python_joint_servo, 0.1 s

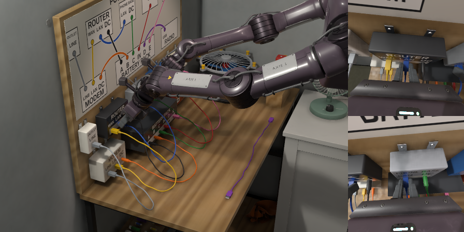R joints 60 5 -64 40 -34 -47 92, 735 -65 199, 57 -9 -82, -14 -99 1, 14. L joints 60 8 -59 36 -34 -34 72, 757 86 198, 57 -9 -81, -15 -99 0, 14. Torso joints 910. Base. Camera 166 1448 1085, 25 -83 -50, -96 -28 -1
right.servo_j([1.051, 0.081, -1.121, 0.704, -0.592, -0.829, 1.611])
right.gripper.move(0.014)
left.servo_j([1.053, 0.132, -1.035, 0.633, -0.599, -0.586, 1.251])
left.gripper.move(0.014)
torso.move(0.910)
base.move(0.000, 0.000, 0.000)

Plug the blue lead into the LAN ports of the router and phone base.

right.servo_j([1.061, 0.068, -1.130, 0.667, -0.562, -0.805, 1.593])
right.gripper.move(0.000)
left.servo_j([1.065, 0.110, -1.038, 0.584, -0.570, -0.561, 1.231])
left.gripper.move(0.000)
